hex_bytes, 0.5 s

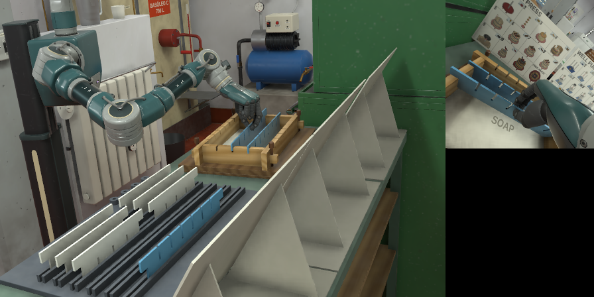R 49 462 1491, 10 100 -1, 92 -9 -39, 0, tips 15 38 124, 24 53 126, 7 53 126, -10 43 55, -22 42 51. Base. Camera 551, -2 34 94, 100 7 0

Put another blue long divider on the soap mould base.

7FF7F9885800800800FFF800800800800800800800800800800800800800800800800800800
